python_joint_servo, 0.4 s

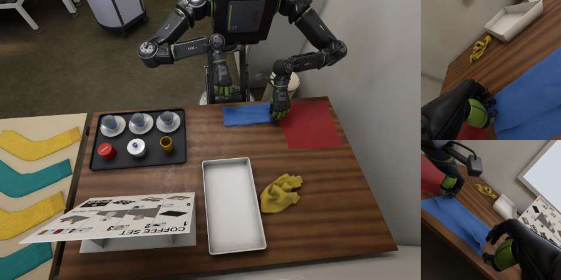R joints 70 47 -81 143 30 -92 82, 391 -111 81, 18 2 -98, 97 14 18, 24, tips 15 27 124, 24 66 126, 6 67 125, -10 40 66, -22 39 60. L joints 66 37 -76 114 37 -86 73, 489 107 25, -1 0 -100, -100 0 1, 10, tips 15 -34 124, 21 -59 126, 4 -60 125, -12 -60 121, -28 -62 109. Torso joints 318. Base. Camera 987 -245 802, -44 5 -90, 9 100 1
right.servo_j([1.229, 0.818, -1.411, 2.501, 0.531, -1.613, 1.433])
right.gripper.move(0.024)
right.move_thumb(0.015, 0.027, 0.124)
right.move_index(0.024, 0.066, 0.126)
right.move_middle(0.006, 0.067, 0.125)
right.move_ring(-0.010, 0.040, 0.066)
right.move_little(-0.022, 0.039, 0.060)
left.servo_j([1.151, 0.648, -1.321, 1.990, 0.650, -1.504, 1.266])
left.gripper.move(0.010)
left.move_thumb(0.015, -0.034, 0.124)
left.move_index(0.021, -0.059, 0.126)
left.move_middle(0.004, -0.060, 0.125)
left.move_ring(-0.012, -0.060, 0.121)
left.move_little(-0.028, -0.062, 0.109)
torso.move(0.318)
base.move(0.000, 0.000, 0.000)

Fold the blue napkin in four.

right.move_thumb(0.015, 0.028, 0.124)
right.move_index(0.024, 0.065, 0.126)
right.move_middle(0.006, 0.066, 0.125)
right.move_little(-0.021, 0.040, 0.059)
left.servo_j([1.136, 0.649, -1.329, 1.985, 0.631, -1.489, 1.269])
left.gripper.move(0.011)
left.move_index(0.021, -0.059, 0.125)
left.move_middle(0.004, -0.059, 0.125)
left.move_ring(-0.012, -0.061, 0.121)
left.move_little(-0.028, -0.063, 0.109)
